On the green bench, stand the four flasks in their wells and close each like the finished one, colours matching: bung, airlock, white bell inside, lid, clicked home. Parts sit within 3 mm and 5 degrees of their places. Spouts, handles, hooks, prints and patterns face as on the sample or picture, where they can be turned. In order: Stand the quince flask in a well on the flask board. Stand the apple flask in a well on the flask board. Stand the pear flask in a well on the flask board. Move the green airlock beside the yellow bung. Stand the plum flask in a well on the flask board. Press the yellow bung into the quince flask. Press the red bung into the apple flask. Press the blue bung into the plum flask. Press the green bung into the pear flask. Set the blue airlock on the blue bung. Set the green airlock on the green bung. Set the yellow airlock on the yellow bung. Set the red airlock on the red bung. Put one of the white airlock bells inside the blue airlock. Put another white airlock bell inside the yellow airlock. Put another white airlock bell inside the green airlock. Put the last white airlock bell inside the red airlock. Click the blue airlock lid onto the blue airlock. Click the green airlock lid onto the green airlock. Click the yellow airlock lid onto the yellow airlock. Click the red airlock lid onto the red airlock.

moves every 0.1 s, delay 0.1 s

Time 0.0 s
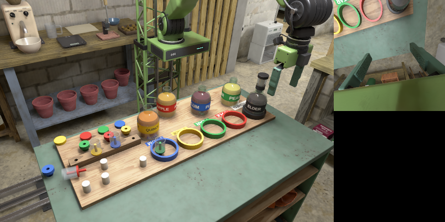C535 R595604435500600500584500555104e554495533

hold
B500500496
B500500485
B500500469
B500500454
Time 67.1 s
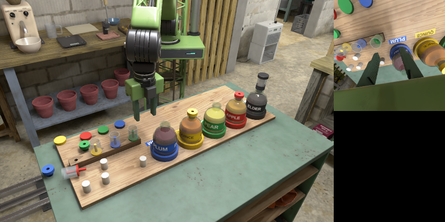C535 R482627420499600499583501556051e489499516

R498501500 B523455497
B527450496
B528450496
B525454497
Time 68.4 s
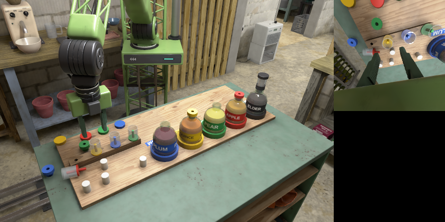C535 R446628399499600499584501555051e454499495

R483500494
R470509489
R461519485
R454527483
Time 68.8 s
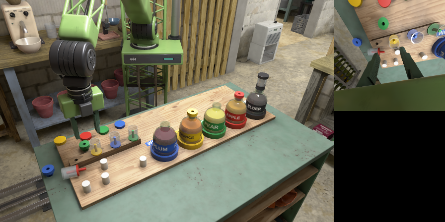C535 R439629397499600499584501555051e450501493

R454528483
R454527483499499500500
R457526483
R467522487
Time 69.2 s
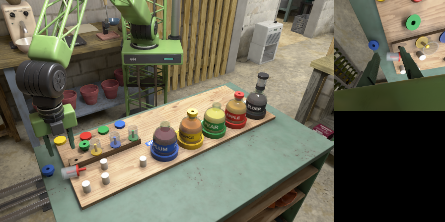C535 R420640389499600499583501555051e438514485

R478517491
R490510496
hold
hold
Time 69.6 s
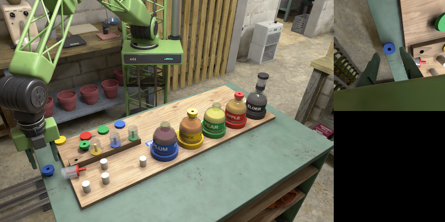C535 R409648385499600499583501555051e431522481

hold
R500510500501500500500
R500519501
R499521500
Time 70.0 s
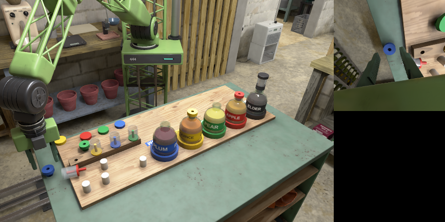C535 R409649385499600499583501555051e431523480

R499514501500500500491
R500508500
R501506500
hold
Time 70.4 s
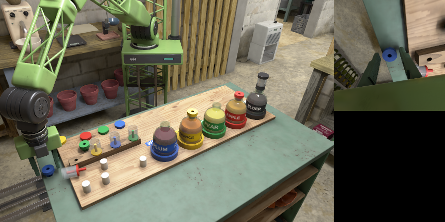C535 R409656385499600500583501555044e431526478

hold
R499500500500500500460
R499500500500500500460
R500500500500500500465
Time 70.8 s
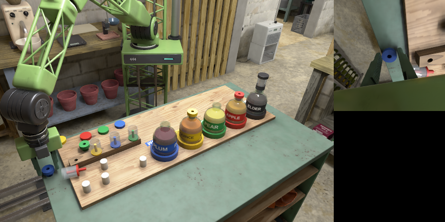C535 R409656385499600500583501555034e430527478

hold
hold
hold
R500492500
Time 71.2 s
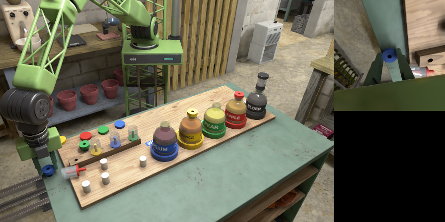C535 R409656385499600500583501555033e431527478

R500483500
R502471500
R507463502
R520459506
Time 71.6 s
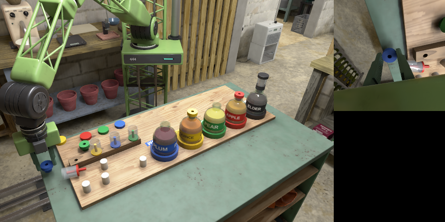C535 R409650385499600499583501555033e431523480

R532460509
R543468511
R548476513
R552483513
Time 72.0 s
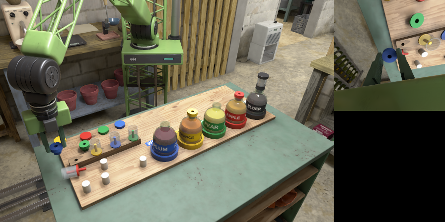C535 R422633389499600499583501555033e440511487

R553486514501500499500
R553488515
R553488515
R553487514
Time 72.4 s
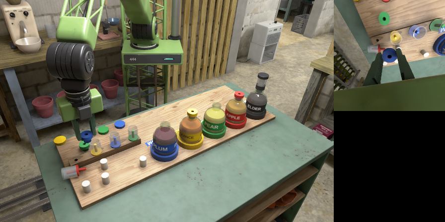C535 R444627395500600500583500555033e453501492

R553488514
R553487514
R553488514
R553487514501500500500
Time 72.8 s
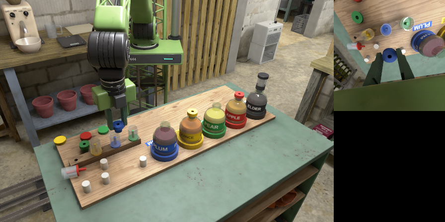C535 R469621402500600500583500555033e469493499

R553489515
R552492514
R548496513
R534505509
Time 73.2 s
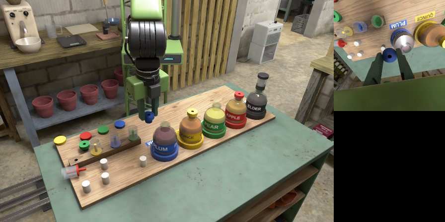C535 R489617408499600501583500555033e478490503

R519513505
R507511502
hold
hold
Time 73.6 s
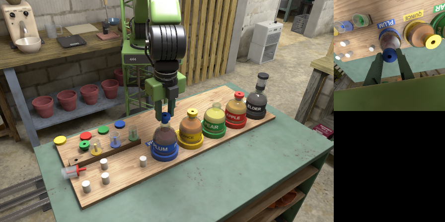C535 R499621411499600501583500555033e484491503

hold
R500503499
R500504499499500499500
R500507500
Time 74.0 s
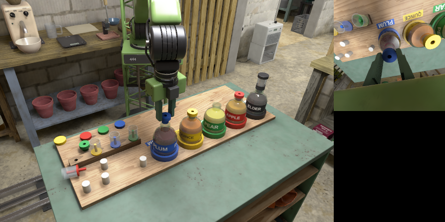C535 R499621411500600501583500555033e484491503

R500508501
R500511500
R500512500
R500511500
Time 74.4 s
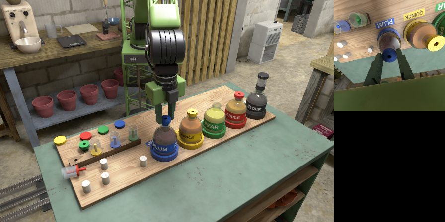C535 R499624411500600500583500555033e484492502

hold
hold
R500503499
R500500499500500500516
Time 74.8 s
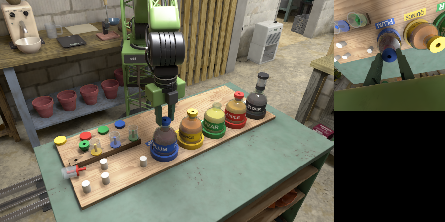C535 R499625411501600500583500555033e484492502

hold
R500500500
hold
hold
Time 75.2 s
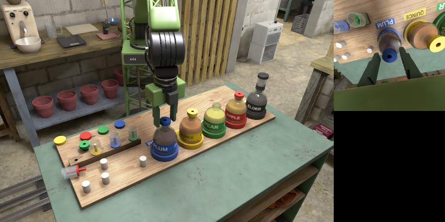C535 R499625411501600500583500555049e484492502

hold
R500497500
R500494500
R500492500
R500493500
